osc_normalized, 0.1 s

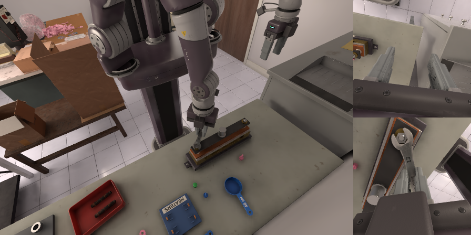R 347 -27 936, -1 -1 -100, -78 -63 1, 14. L 269 350 1092, -1 -1 -100, -1 100 -1, 60. Base. Camera 631 -238 1436, -60 25 -76, 48 87 -9

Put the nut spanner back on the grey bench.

[-0.025, -0.001, 0.011, -0.004, 0.000, 0.027, 1.00, 0.003, -0.001, -0.001, 0.000, 0.000, 0.000, -0.28, 0.000, 0.000, 0.000]
